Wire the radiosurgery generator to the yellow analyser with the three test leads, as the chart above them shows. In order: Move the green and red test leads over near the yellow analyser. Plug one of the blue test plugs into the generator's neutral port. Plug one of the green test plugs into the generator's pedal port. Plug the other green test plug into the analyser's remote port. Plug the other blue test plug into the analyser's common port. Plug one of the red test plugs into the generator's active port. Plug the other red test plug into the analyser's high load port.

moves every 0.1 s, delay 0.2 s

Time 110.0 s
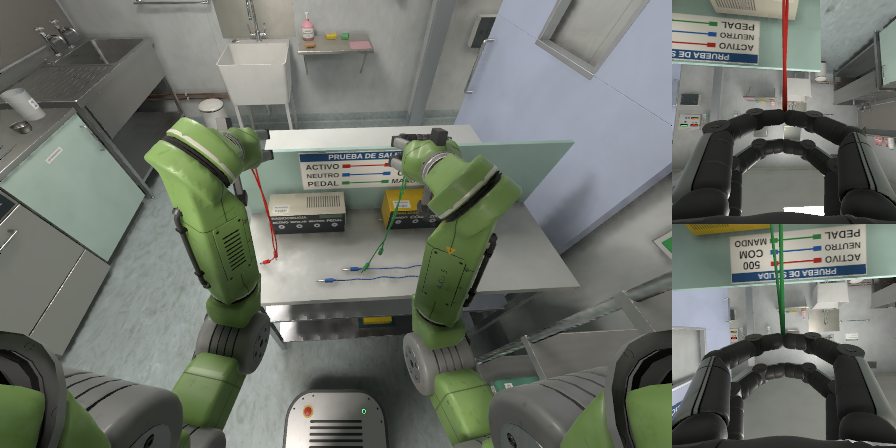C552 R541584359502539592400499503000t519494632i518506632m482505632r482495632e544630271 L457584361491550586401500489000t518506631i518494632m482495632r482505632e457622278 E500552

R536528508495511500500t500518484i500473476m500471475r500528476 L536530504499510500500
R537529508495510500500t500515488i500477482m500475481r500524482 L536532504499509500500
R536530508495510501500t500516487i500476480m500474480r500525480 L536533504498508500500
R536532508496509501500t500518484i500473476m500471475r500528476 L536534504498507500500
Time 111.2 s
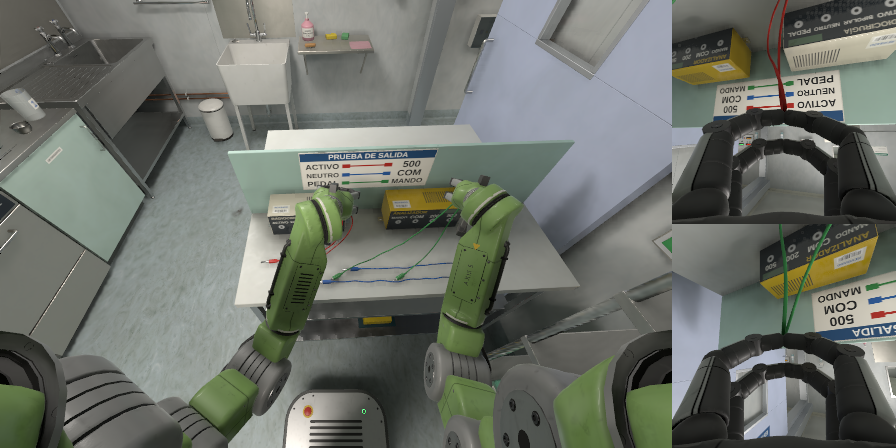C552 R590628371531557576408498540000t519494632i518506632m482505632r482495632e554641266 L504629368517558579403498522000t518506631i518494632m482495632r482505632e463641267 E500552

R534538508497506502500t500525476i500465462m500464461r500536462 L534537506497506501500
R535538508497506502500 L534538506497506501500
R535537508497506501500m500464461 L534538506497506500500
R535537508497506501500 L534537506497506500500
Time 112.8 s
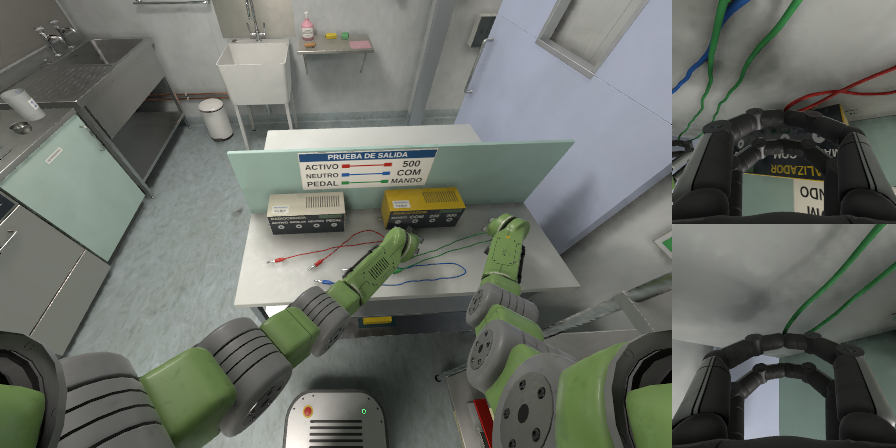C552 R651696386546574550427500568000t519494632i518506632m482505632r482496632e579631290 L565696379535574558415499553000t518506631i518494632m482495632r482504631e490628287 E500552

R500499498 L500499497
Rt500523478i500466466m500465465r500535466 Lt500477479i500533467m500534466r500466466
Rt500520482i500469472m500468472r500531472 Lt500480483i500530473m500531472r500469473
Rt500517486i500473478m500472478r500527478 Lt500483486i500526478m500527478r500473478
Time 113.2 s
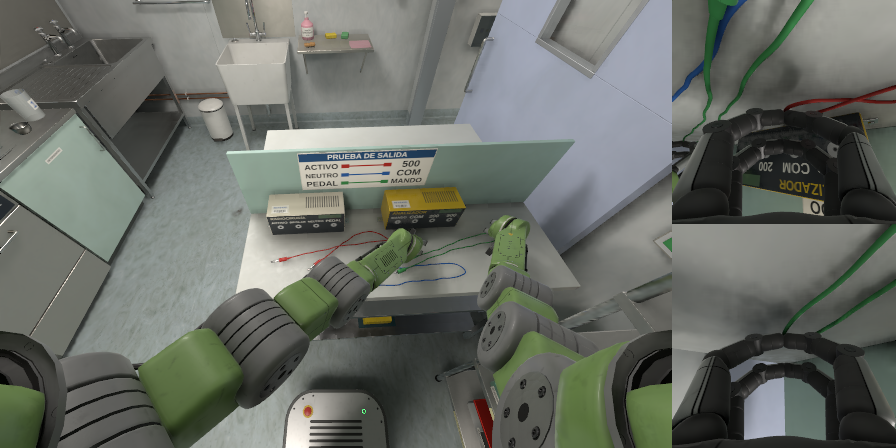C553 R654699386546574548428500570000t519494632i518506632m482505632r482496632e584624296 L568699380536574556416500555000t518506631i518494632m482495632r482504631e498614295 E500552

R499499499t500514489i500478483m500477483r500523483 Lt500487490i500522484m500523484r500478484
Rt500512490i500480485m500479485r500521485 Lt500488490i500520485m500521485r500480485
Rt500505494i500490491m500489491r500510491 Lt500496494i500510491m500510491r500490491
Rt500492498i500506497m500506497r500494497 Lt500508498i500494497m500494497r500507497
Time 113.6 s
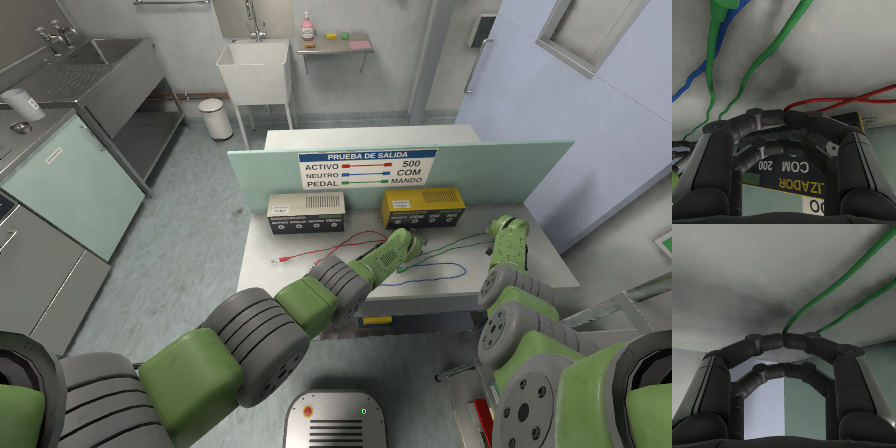C552 R654699387547574548428500570000t519494632i518506632m482505632r482495632e584623296 L568699380536574556416500555000t518506631i518494632m482495632r482504632e499613296 E500552

Rt500486499i500515498m500515498r500484498 Lt500514500i500485499m500484499r500516499
Rt500485500i500517500m500515500r500485500 Lt500515501i500483500m500485500
Rt500491500i500513501m500512501 Lt500509501i500488501
Rt500497500i500505501
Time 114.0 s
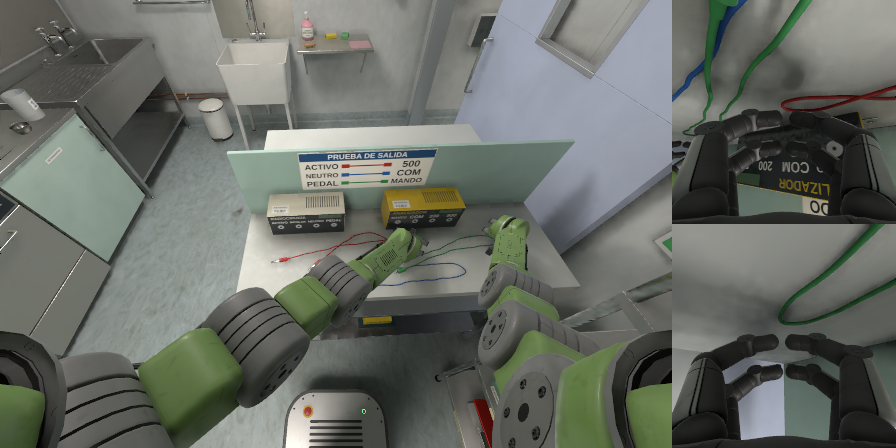C552 R654699387547574548428500570013t519484630i518513630m482512630r482487629e584623296 L568699380536574556416500555013t518515630i518487630m482487630r482513630e499613295 E500552

hold
hold
hold
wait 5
R497498497
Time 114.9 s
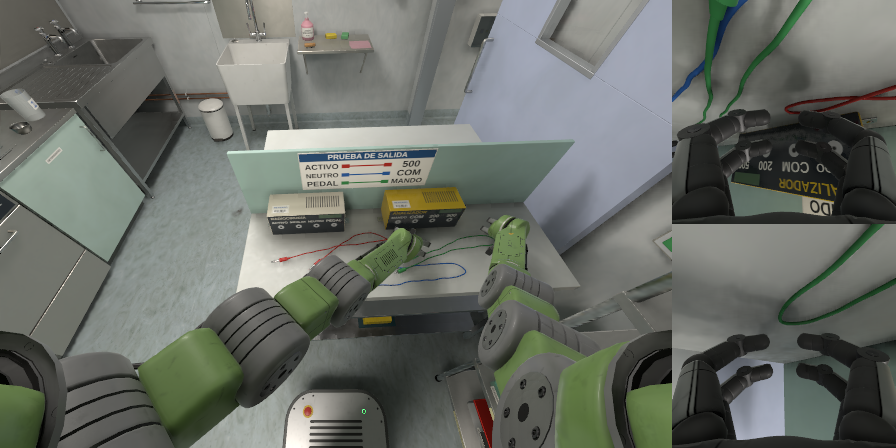C552 R654699387547574548428500570027t519479631i518521631m482521631r482479630e584623296 L568699380536574556416500555027t518521631i518479630m482479631r482521631e499613295 E500552

hold
R498498498
hold
hold
R499488491t500498500i500502500m500502500r500498500 L494496495498497498500t500502500i500498500m500498500r500502500
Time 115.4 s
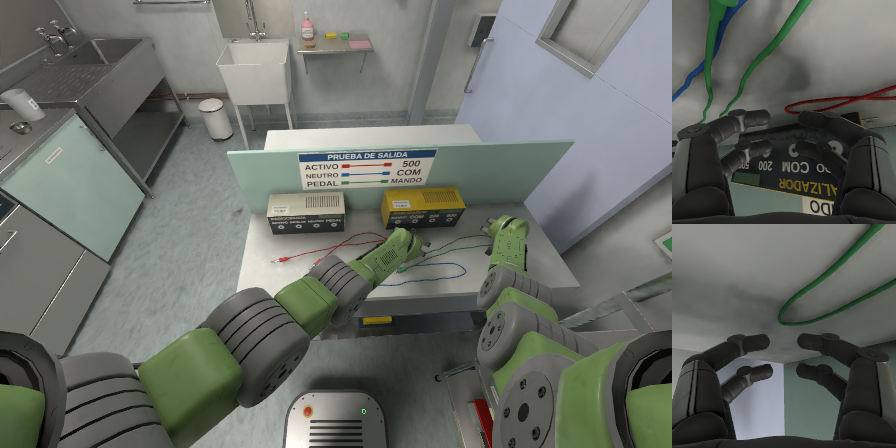C552 R654699387547574548428500570027t519479631i518521631m482521631r482479630e584624296 L568699380536574556416500555027t518521631i518479630m482479631r482521631e499613295 E500552

R499477484 L490494490496493497500
R496469477499499500500r500498500 L484492483494490495500
R493465474497497500500 L483488482493487494500
R485471470494494502500 L481490482492485494500
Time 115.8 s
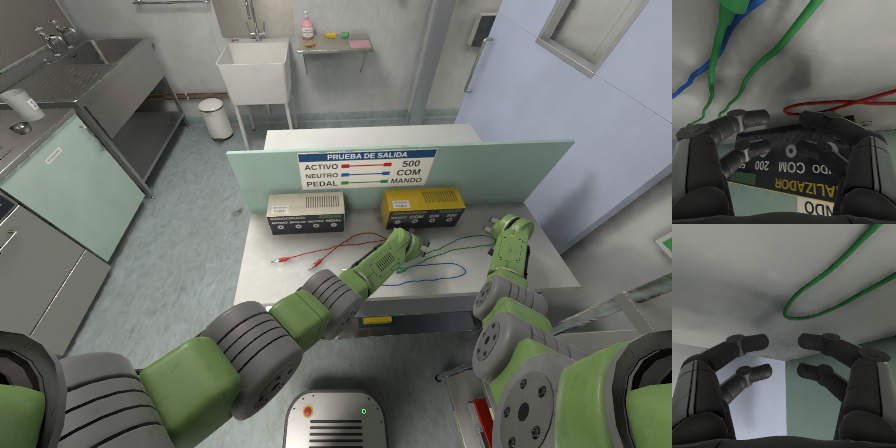C553 R653695383546574548428500570029t519477631i518522631m482522631r482478631e581629290 L566698378535576555414503550029t518523631i518477630m482478631r482522631e494622290 E500552

R477478468490491503500 L482490483492485494500
R472484468488488504500 L482491483491485493500
R469486469487487504500 L482491483491485493500
R466487467488486503500 L482491484491485494500
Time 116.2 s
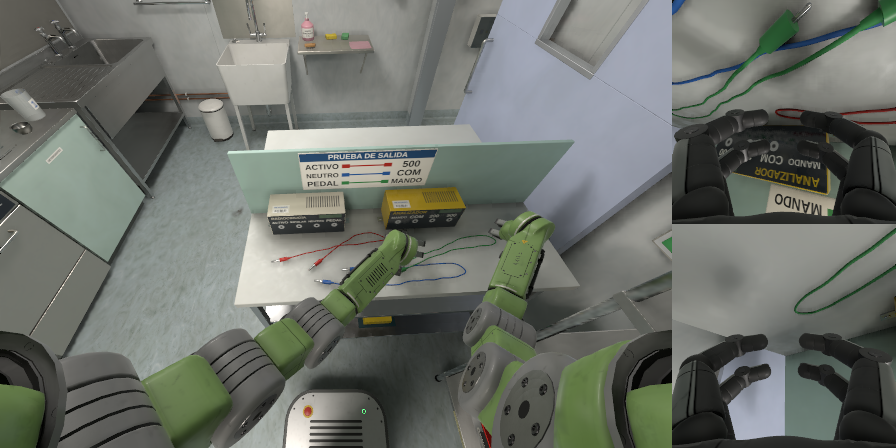C552 R648683372541579545423504563030t519477631i518523631m482523631r482477631e576636281 L559694372531579553406516531030t518523631i518477630m482477631r482523631e487633283 E500552

R464486465489485501500 L482491484491485494500
R463486463491485498500 L482490483491485494500
R462486462493485496500 L482490482491485494500
R461486462496485494500 L482490483491485494500
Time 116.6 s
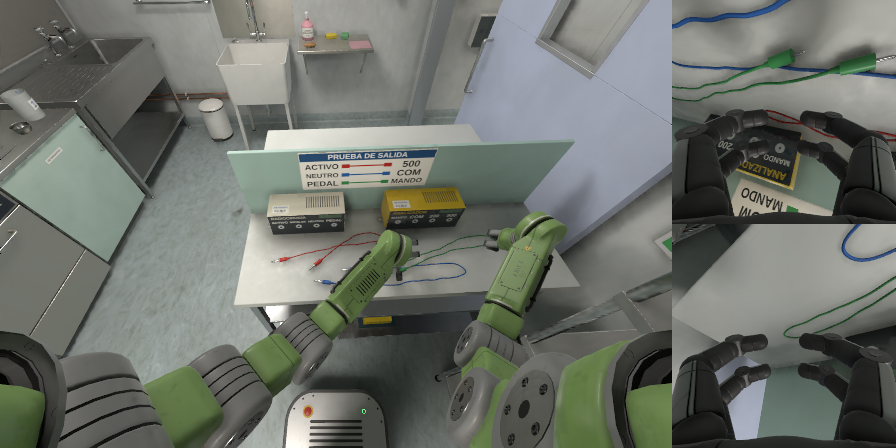C552 R634678357529588538411510545030t519477631i518523631m482523631r482477631e570639272 L552690364528583549404528506030t518523631i518477630m482477631r482523631e481638277 E500552

R462487462499485492500 L482491483491486494500
R463488464501485491500 L482491484491486494500
R466489466502486491500 L482491484491485494500
R473491473502489492500 L482491484491485494500
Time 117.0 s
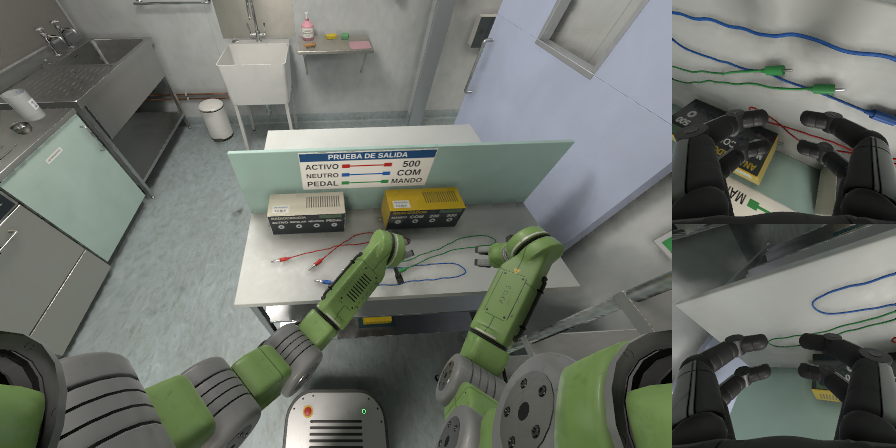C552 R618672342529587540405521524030t519477631i518523631m482523631r482477631e558644257 L544686357525587543409536481030t518523631i518477630m482477631r482523631e477641273 E500552

R482494482501493494500 L482491483491485494500
R491497491 L483492484492485494500
R496499497500499500500 L484493485492485494500
L485495486492484494500
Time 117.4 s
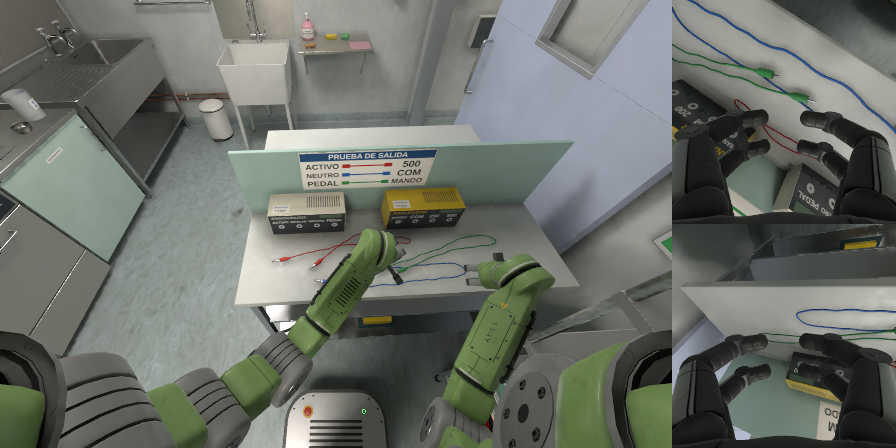C552 R607668331532582547406532509030t519477631i518523631m482523631r482477631e548646242 L537683350525589537420540456030t518523631i518477630m482477631r482523631e472643270 E500552

L486495487493484495500
L486496487493484495500
R499499498 L487497487494484495500
L488498488494483495500
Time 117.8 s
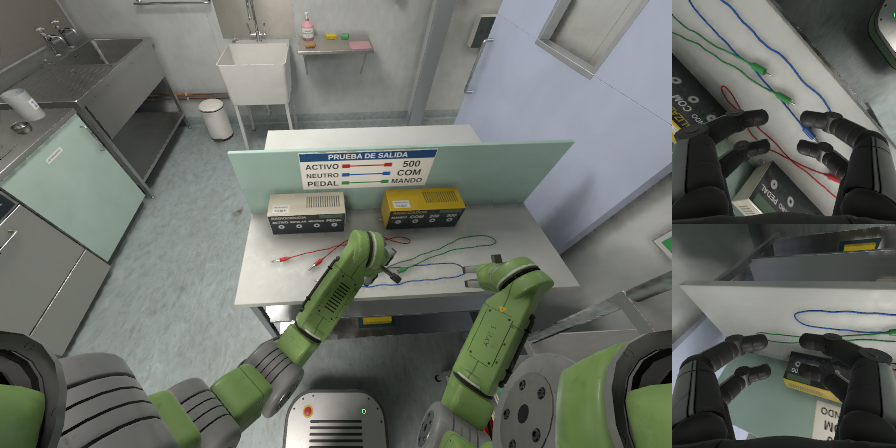C552 R606668331532582547405532508030t519477631i518523631m482523631r482477631e547646241 L530680344524591533436541435030t518523631i518477630m482477631r482523631e468645266 E500552

L489499489494483496500
L489500490495483496500
L490500491495483496500
L489500490494483496500
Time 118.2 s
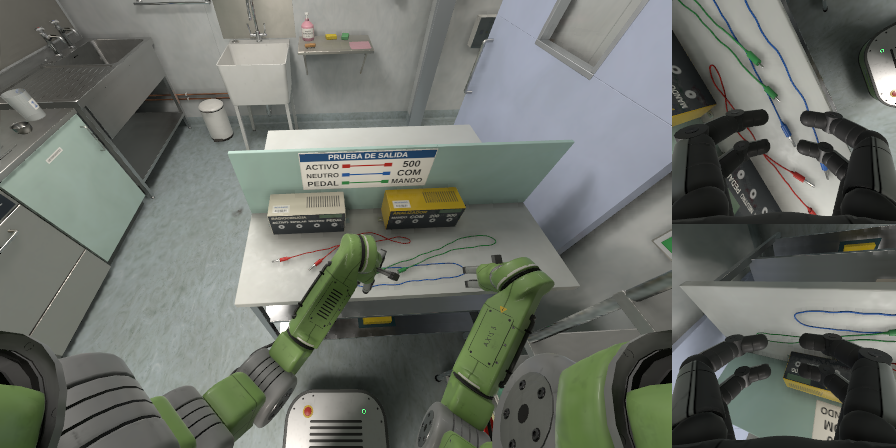C552 R606668331532582547405532509030t519477631i518523631m482523631r482477631e547646241 L525680339523592530458538418030t518523631i518477630m482477631r482523631e465646263 E500552

L489499490495483496500
L490500490495484496500
L491501490495486496500
L493500493497490497500
